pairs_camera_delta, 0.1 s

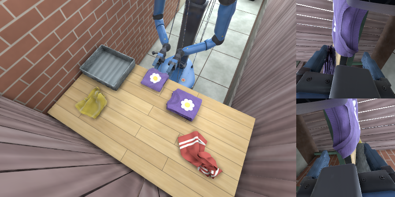R 56 -271 1198, -49 85 -18, -11 -26 -96, 90. L 172 -209 1166, -49 85 -17, 12 27 96, 90. Base. Camera 977, -3 -41 -91

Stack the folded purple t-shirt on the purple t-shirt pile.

R: position x=-8 y=+14 z=-6 rotation rx=+0.1 ry=+0.1 rz=+0.0 | L: position x=-8 y=+13 z=-6 rotation rx=+0.1 ry=+0.0 rz=-0.1 | base forward=+0 left=+0 turn_left=+0.0
